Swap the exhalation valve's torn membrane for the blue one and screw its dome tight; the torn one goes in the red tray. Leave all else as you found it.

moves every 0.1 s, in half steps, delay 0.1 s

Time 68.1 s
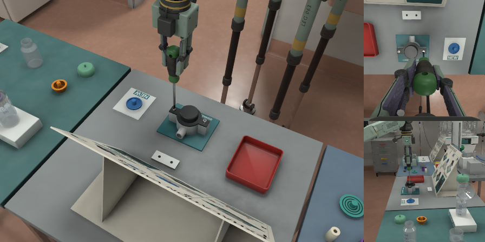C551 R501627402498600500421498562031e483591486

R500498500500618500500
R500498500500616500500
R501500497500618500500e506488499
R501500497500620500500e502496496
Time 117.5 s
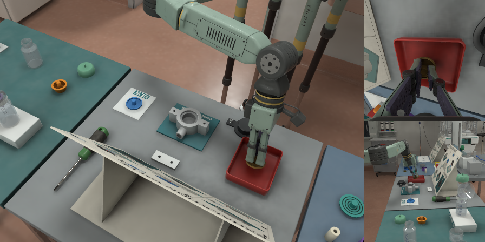C551 R553670364496594466547532582011e492614449

hold
R500504500
hold
hold
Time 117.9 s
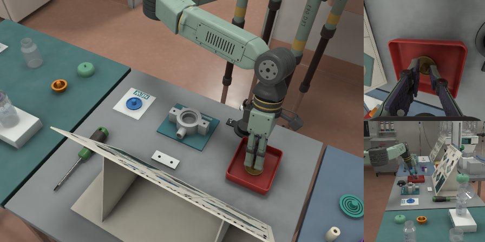C551 R552673364496594466546532583023e491615449

hold
hold
hold
R500486500
R498468501
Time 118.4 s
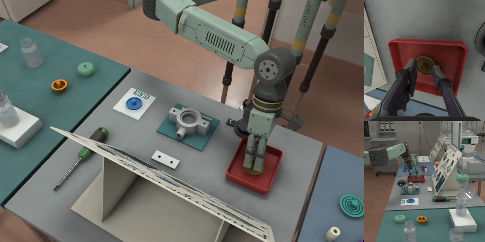C551 R553672364496594466546532583030e491614450

R493452504
R483444510
R457458529502502503500
R427476546501502506500
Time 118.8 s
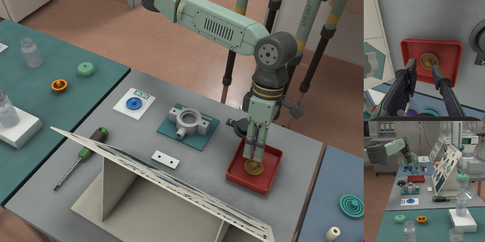C551 R548662367495594466546532583030e489609454

R414492555502502508500
R410500557504502507500
R409502558506502506500e466506583
R407502559506500506500
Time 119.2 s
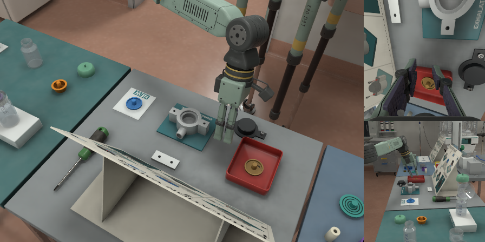C551 R531661377491594468546533583030e483608467

R407500559506500506500
R407500559508502505500
R410500559512502500500
R410500559512500497500
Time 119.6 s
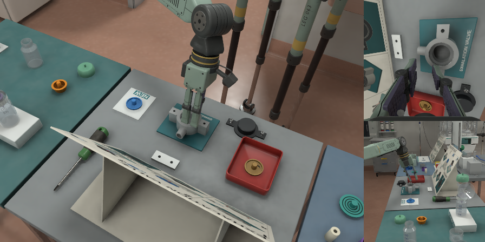C551 R509661392488596473545529584030e477609490

R410500559514500496500
R410502559517500494500
R408506560518500491500
R413510557520500490500
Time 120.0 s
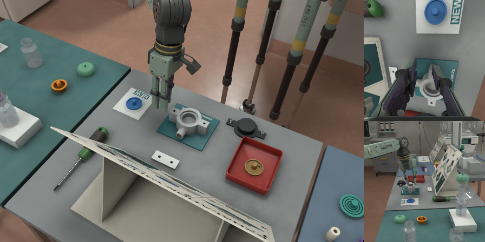C551 R489661405493598484546517587030e477610503

R418516554521502492500e499512522
R429518545519502493500e499512510
R448518534515500493500e500506507
R467512522510500497500
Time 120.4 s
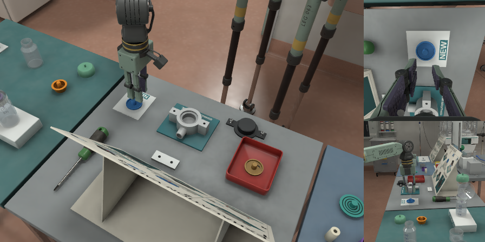C551 R474665415500600497547503588030e476612506

R485506509
R495502503503500501500
hold
hold
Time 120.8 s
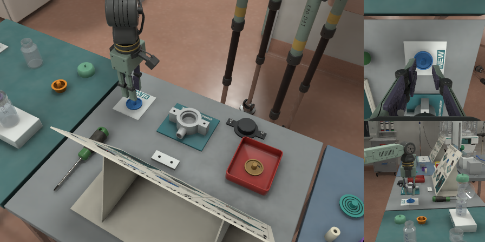C551 R472666416500600500547500588030e476612506

R499510498
R496522498
R496532498
R496534498
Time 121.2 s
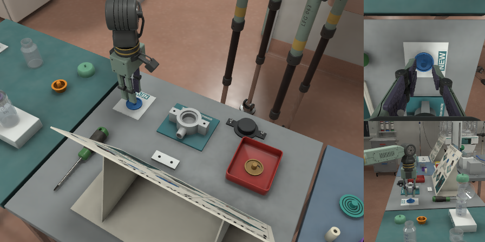C551 R471670416500600500547500588030e476614506

R499532498
R500526500
R500514500
R500504500
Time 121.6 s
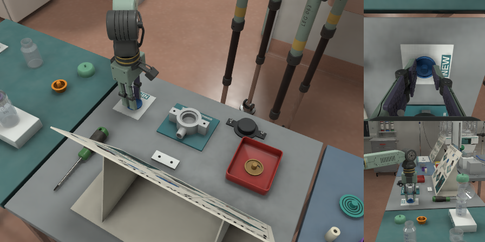C551 R471675416500600500547500588030e476616506

hold
R500500500500500500478
hold
hold
hold
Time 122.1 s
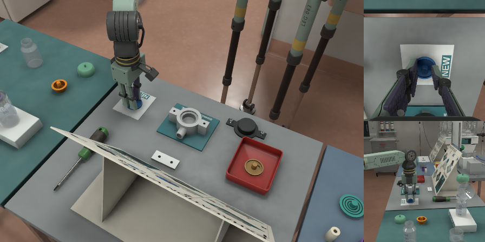C551 R471675416500600500547500588019e476616506

hold
hold
hold
R500500500500500500495
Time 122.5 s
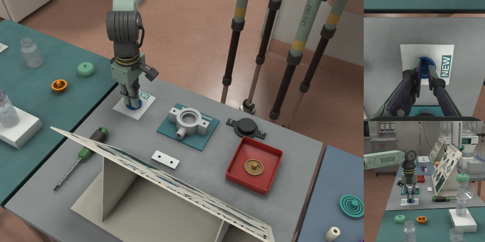C551 R471675416500600500547500588012e476616506

hold
hold
hold
hold
R500486500
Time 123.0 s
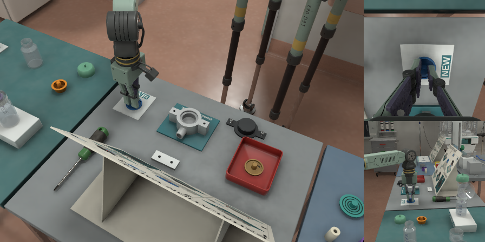C551 R471675416500600500547500588011e476616506

R500468500
R503448498
R513440494
R533444485
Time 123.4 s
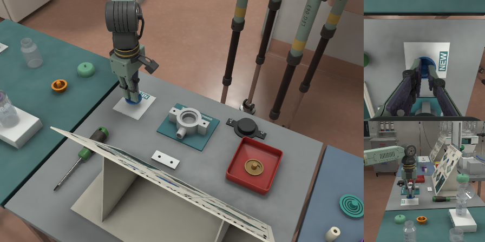C551 R472665415500600500547500588011e476611505

R554456474
R577474461
R591490454
R597500451
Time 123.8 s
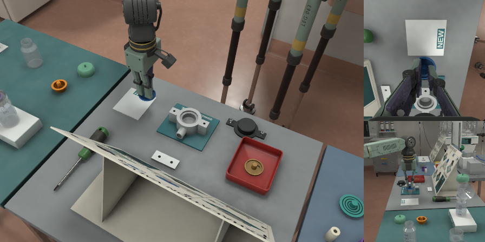C551 R487659408499600500547500588011e477607497

R595502452
R588508456
R579514461
R555516471
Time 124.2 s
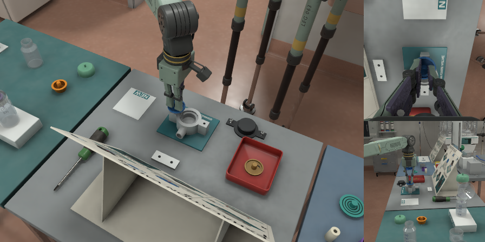C551 R506661398499600500547500588011e479606484

R535514481
R516508492
hold
hold
